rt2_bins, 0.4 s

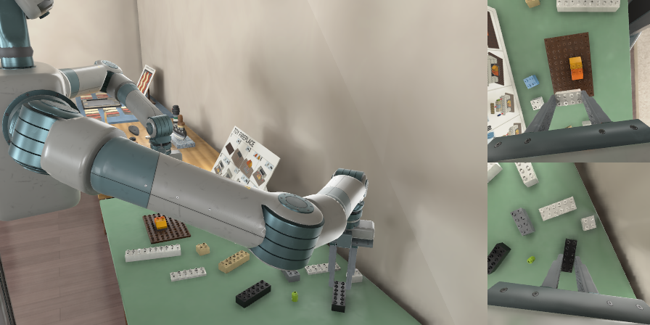R 657 -372 52, 0 0 -100, 72 -70 0, 29. L 440 271 74, 0 0 -100, -99 16 0, 62. Base. Camera 19 -996 675, 47 81 -34, 86 -50 0

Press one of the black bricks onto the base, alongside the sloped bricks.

0 128 128 128 128 128 128 196 128 128 125 128 128 128 150 128 128 128
